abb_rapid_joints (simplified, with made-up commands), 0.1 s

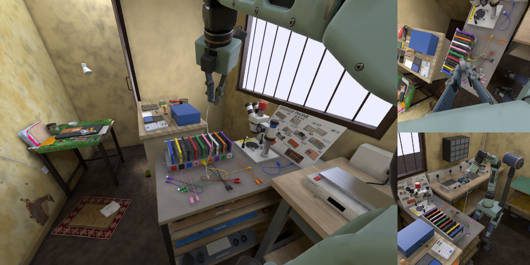R joints -24 -14 -22 82 -19 82 55, 431 -90 1277, 48 -21 -85, -75 -61 -27, 15. Torso joints 228. Base. Camera 6 107 1392, 83 -27 -48, -31 -95 0
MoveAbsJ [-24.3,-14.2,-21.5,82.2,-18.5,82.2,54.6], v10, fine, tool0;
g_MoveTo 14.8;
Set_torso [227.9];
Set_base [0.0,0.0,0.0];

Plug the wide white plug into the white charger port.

g_MoveTo 7.2;
Set_base [0.2,0.0,0.0];
